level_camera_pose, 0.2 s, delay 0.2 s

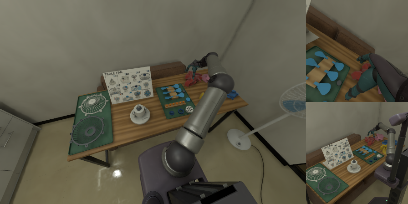R 333 570 764, -10 99 -3, -29 0 96, 96, tips 15 -12 123, 24 105 124, 6 106 125, -10 40 66, -21 39 60. Base. Camera 809, 0 79 61, 100 0 0
R583643441490599497471500596096t500500500i500500500m500500500r500500500l500500500 B500500500

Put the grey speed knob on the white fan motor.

R583655441490599497472500596096r500499501
